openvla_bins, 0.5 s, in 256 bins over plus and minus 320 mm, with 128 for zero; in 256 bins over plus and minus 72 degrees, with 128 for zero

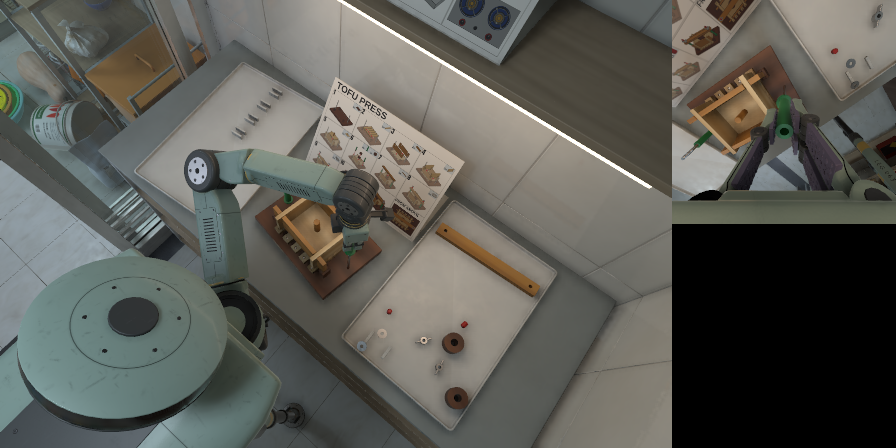R 36 38 1035, 0 38 92, 15 91 -38, 16. Base. Camera 1212, 1 -39 -92

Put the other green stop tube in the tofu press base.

128 130 132 128 128 128 21 128 128 128
